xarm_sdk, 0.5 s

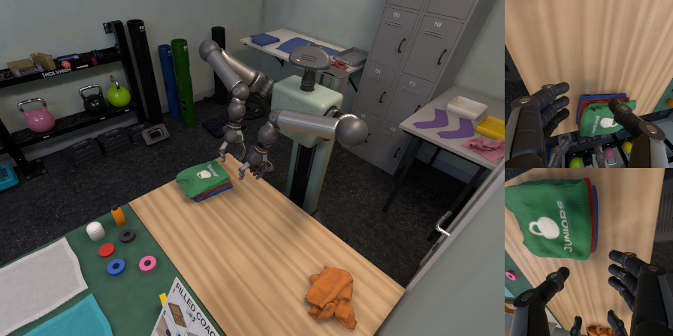R 443 -105 958, 27 10 -96, -95 19 -25, 60, tips 0 -39 145, 23 39 147, 0 38 147, -23 38 147. L 469 43 962, 22 -22 -95, 96 -14 25, 59, tips 0 39 145, 23 -38 147, 0 -38 147, -23 -38 147. Base. Camera 1141 689 1824, -55 -51 -66, -70 71 3
right.set_servo_cartesian([442.8, -104.9, 958.4, -165.4, 8.7, -99.1])
right.set_gripper_position(403)
right.move_thumb(0.0, -39.4, 145.4)
right.move_index(23.0, 38.5, 146.8)
right.move_middle(0.0, 38.0, 146.9)
right.move_ring(-23.0, 37.6, 146.8)
left.set_servo_cartesian([469.0, 42.7, 961.8, 165.3, 10.4, 79.2])
left.set_gripper_position(399)
left.move_thumb(0.0, 39.1, 144.7)
left.move_index(23.0, -37.8, 146.6)
left.move_middle(0.0, -37.8, 146.7)
left.move_ring(-23.0, -37.7, 146.6)
base.move(0.0, 0.0, 0.0)

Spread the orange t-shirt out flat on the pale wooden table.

right.set_servo_cartesian([443.5, -109.9, 957.4, -165.6, 9.1, -99.1])
right.set_gripper_position(407)
right.move_thumb(0.0, -39.1, 145.4)
right.move_index(23.0, 38.6, 146.7)
right.move_middle(0.0, 37.9, 146.9)
right.move_ring(-23.0, 37.3, 146.8)
left.set_servo_cartesian([469.7, 37.7, 961.6, 165.4, 10.0, 79.2])
left.set_gripper_position(403)
left.move_index(23.0, -37.7, 146.6)
left.move_ring(-23.0, -37.5, 146.6)
base.move(54.4, 45.1, 0.0)
